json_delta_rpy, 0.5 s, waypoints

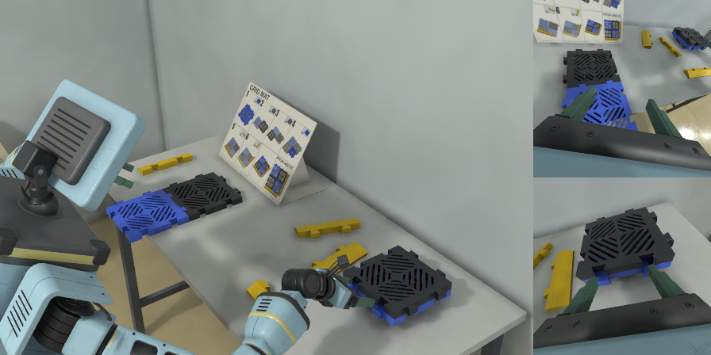R 760 -348 885, 84 0 -54, -1 -100 -1, 88. L 467 368 987, 74 -35 -57, -43 -90 0, 88. Base. Camera -112 -1285 1978, 47 72 -51, 83 -56 -3

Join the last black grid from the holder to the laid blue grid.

{"right": {"position": {"x": 33.5, "y": -1.9, "z": -22.3}, "rotation": {"roll": -0.1, "pitch": 0.0, "yaw": 0.0}}, "left": {"position": {"x": -0.1, "y": 0.1, "z": 0.2}}, "base": {"forward": 0.2, "left": -0.1, "turn_left": 0.0}}
